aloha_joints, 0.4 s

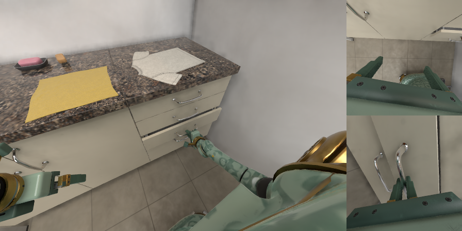R joints 9 20 -8 82 147 14 141, 555 -351 27, 87 -9 -48, 48 -7 88, 11. L joints 137 54 -125 140 93 -75 93, 463 200 327, 29 -8 -95, -28 -96 0, 110. Torso joints 131. Base. Head -31 49. Camera 236 -41 700, 56 -34 -75, -52 -85 0
[2.386, 0.941, -2.189, 2.437, 1.627, -1.300, 1.619, 1.00, 0.157, 0.353, -0.137, 1.438, 2.557, 0.253, 2.469, 0.10, 0.131, 0.000, 0.000, 0.000, -0.549, 0.850]

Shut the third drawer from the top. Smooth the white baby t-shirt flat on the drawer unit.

[2.386, 0.942, -2.190, 2.438, 1.626, -1.300, 1.619, 1.00, 0.217, 0.362, -0.159, 1.386, 2.572, 0.243, 2.469, 0.00, 0.132, 0.000, 0.000, 0.000, -0.549, 0.850]
